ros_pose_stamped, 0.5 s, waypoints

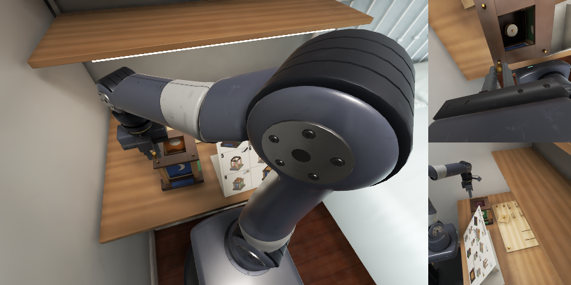R 335 222 218, 0 0 -100, 0 -100 0, 15. Base. Camera 12 133 655, 58 -17 -80, -28 -96 0
pose: {position: {x: 0.3347, y: 0.2222, z: 0.2184}, orientation: {x: -1.000, y: -0.001, z: -0.001, w: 0.000}}
gripper: {position: 0.0150}
base: {forward: 0.0000, left: 0.0000, turn_left: 0.000}

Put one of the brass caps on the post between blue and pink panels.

pose: {position: {x: 0.3335, y: 0.2233, z: 0.1947}, orientation: {x: -1.000, y: -0.001, z: -0.005, w: 0.002}}
gripper: {position: 0.0002}
base: {forward: 0.0000, left: -0.0001, turn_left: 0.000}
